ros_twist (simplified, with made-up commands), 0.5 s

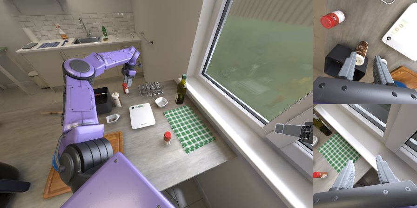R 481 -167 370, 60 24 -76, 37 -93 0, 50. L 481 612 204, -24 21 -95, -30 -94 -14, 40. Base. Head 38 46. Camera 114 50 644, 54 43 -72, 62 -78 0

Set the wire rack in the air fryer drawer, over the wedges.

right_twist: {linear: {x: 0.000, y: 0.000, z: 0.000}, angular: {x: 0.00, y: 0.00, z: 0.00}}
right_gripper: {position: 0.050}
left_twist: {linear: {x: 0.106, y: -0.020, z: -0.021}, angular: {x: 0.12, y: -0.45, z: 0.53}}
left_gripper: {position: 0.040}
cmd_vel: {linear: {x: 0.000, y: 0.000}, angular: {z: 0.000}}
head: {pan: 0.00, tilt: 0.00}
